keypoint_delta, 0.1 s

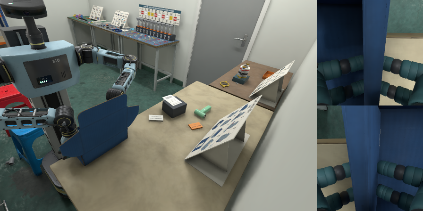R -330 642 483, 1 100 1, 67 -1 74, 13, tips 19 -16 107, 19 14 106, -19 14 106, -19 -15 106. L -177 644 655, 0 100 0, 66 0 75, 4, tips 19 11 107, 19 -9 105, -19 -9 105, -19 10 106. Base. Camera 1460, 4 58 81, 100 -7 0

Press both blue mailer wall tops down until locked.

R498502498509499510491499491t500504498i500494497m500495497r500507496 L500500500497501496503501503t500495497i500508495m500510492r500489491 B500500500
